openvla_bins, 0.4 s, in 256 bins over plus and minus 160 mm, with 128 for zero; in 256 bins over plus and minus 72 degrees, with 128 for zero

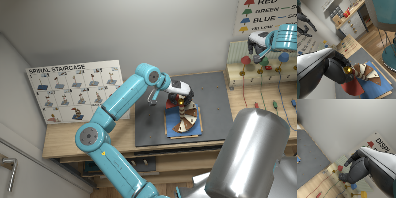R 374 -152 968, 14 49 86, -24 -83 51, 16, tips 15 25 124, 15 69 125, 7 44 74. L 127 10 1074, 12 50 86, -99 16 5, 23, tips 14 -27 125, 24 -64 126, 7 -65 125. Base. Camera 1953, -14 -49 -86

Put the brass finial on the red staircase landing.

128 128 128 128 128 128 42 128 128 128 128 128 128 128 128 128 128 128 128 119 95 71 64 128 128 128 128 128 128 128 128 128 128 128 128
